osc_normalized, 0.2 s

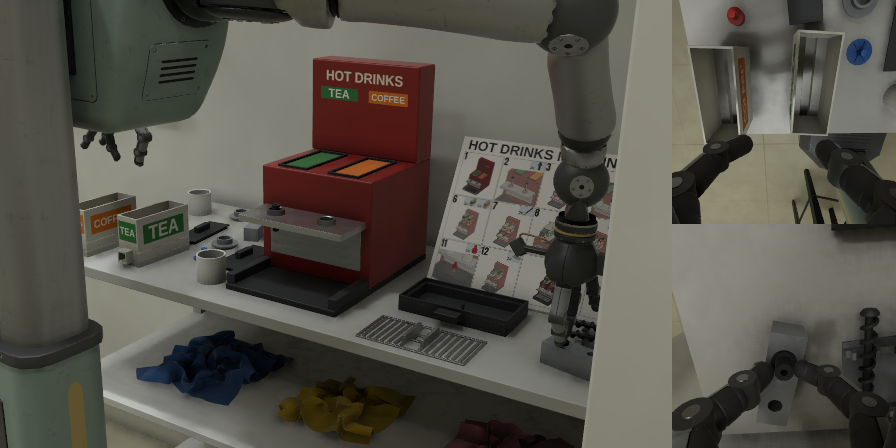R 484 -485 58, 0 1 -100, 100 9 0, 15, tips 0 -17 145, 23 100 131, 0 15 147, -23 100 131. L 411 405 211, 0 0 -100, -1 -100 0, 49, tips 0 34 145, 23 -103 129, 0 -32 146, -23 -103 129. Base. Camera -630 -861 576, 77 56 -30, 59 -81 2

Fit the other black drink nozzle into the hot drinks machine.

[0.000, 0.000, 0.000, 0.000, 0.000, 0.000, 0.85, 0.000, 0.009, -0.003, 0.000, 0.000, 0.000, 0.000, -0.013, -0.006, 0.000, 0.000, 0.000, 0.000, 0.000, 0.000, 0.000, 0.000, 0.000, 0.21, 0.000, 0.000, 0.000, 0.000, 0.000, 0.000, 0.000, 0.000, 0.000, 0.000, 0.000, 0.000, 0.000, 0.000, 0.000]
